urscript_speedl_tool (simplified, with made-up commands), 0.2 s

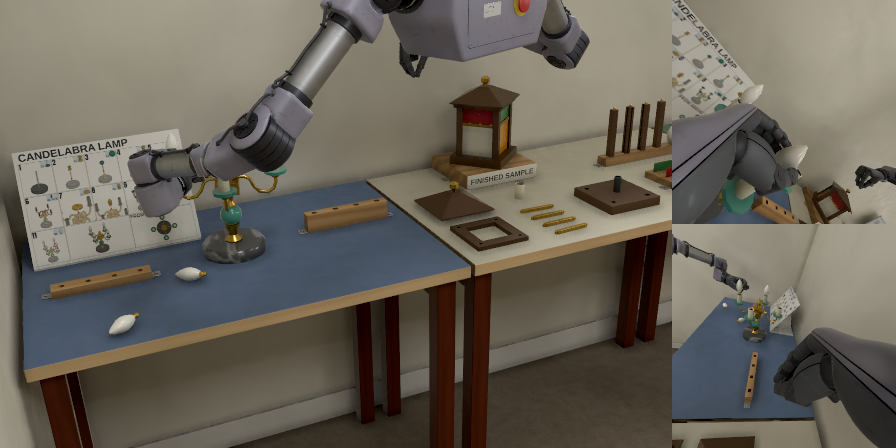R 186 455 2028, -5 94 -33, -100 -5 1, 0, tips 15 41 124, 21 52 125, 5 49 125, -12 41 60, -27 39 55. L -294 533 1650, 81 -3 58, 58 1 -81, 26, tips 15 -27 124, 22 -67 125, 5 -68 125, -12 -42 56, -28 -40 51. Base. Camera 831, -2 40 92, 100 5 0

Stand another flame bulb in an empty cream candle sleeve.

right: speedl(in_tool([0.000, 0.000, 0.000, 0.00, 0.00, 0.00]), a=5)
right: rq_move(255)
right: set_thumb([0.000, 0.000, 0.000])
right: set_index([0.000, 0.000, 0.000])
right: set_middle([0.000, 0.000, 0.000])
right: set_ring([0.000, 0.000, 0.000])
right: set_little([0.000, 0.000, 0.000])
left: speedl(in_tool([-0.018, 0.000, 0.003, 0.00, 0.00, 0.00]), a=5)
left: rq_move(226)
left: set_thumb([0.000, 0.000, 0.000])
left: set_index([0.000, 0.000, 0.000])
left: set_middle([0.000, 0.000, 0.000])
left: set_ring([0.000, 0.000, 0.000])
left: set_little([0.000, 0.000, 0.000])
set_base([0.000, 0.000, 0.00])
